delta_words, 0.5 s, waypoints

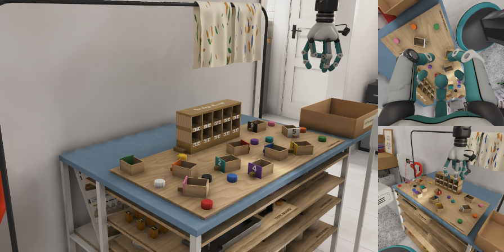R 460 184 1320, 0 100 0, -54 0 -84, 48, tips 0 -34 146, 33 -11 147, 24 33 147, 13 -17 93, -39 -13 147. Base. Camera 487, 0 30 96, 100 -1 0

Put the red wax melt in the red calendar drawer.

R left 165 down 53 near 4 tipnear 1 cw 30 tipleft 14 open 1t500499500i500500500m500500500r500500500l500500500 B500500500
